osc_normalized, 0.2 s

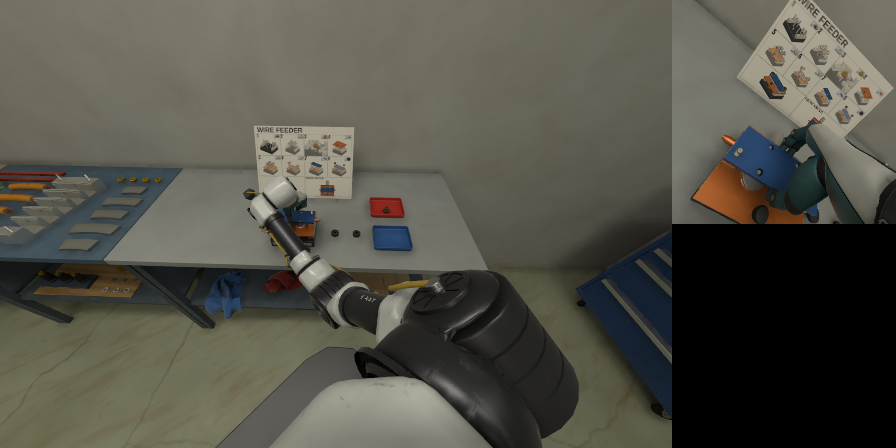R 579 -333 97, -1 0 -100, 71 -71 0, 53, tips 15 13 125, 24 81 126, 6 81 126, -10 43 56, -22 42 51. Base. Head -43 47. Camera 52 -58 675, 50 -46 -73, -68 -74 0

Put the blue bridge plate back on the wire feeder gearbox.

[0.000, 0.000, 0.000, 0.000, 0.000, 0.000, 0.22, 0.003, -0.034, 0.010, 0.000, 0.018, 0.004, 0.002, 0.019, 0.005, 0.000, 0.000, 0.000, 0.000, 0.000, 0.000, 0.000, 0.000, 0.000, 0.000, 0.000]
